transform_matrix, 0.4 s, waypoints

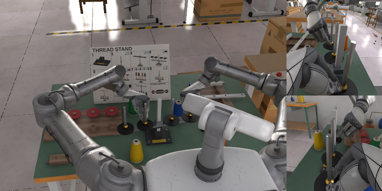R 578 -111 119, -52 7 -85, 12 99 0, 5, tips 16 34 134, 17 62 135, 7 49 68, -12 47 60. L 566 99 123, -59 -14 -79, -23 97 0, 0, tips 17 -44 135, 18 -53 135, 7 -48 68, -11 -47 60. Base. Camera -358 210 1028, 76 -9 -64, -12 -99 -1
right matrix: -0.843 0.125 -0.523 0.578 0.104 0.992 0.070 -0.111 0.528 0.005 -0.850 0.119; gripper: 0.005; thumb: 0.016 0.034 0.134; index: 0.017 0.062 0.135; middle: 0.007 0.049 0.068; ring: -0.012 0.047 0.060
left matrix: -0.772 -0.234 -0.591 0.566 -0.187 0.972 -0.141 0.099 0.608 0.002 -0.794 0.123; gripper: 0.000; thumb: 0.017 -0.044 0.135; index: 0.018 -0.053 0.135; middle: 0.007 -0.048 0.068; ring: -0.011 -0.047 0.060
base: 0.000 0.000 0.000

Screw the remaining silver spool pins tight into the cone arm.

right matrix: -0.812 0.307 -0.497 0.577 0.258 0.952 0.166 -0.111 0.524 0.007 -0.852 0.119; gripper: 0.000; thumb: 0.020 0.068 0.119; index: 0.023 0.032 0.119; middle: 0.007 0.048 0.068; ring: -0.011 0.047 0.060
left matrix: -0.768 -0.237 -0.595 0.560 -0.189 0.972 -0.142 0.097 0.612 0.003 -0.791 0.120; thumb: 0.022 -0.083 0.116; index: 0.026 -0.018 0.114
base: 0.000 -0.001 0.000
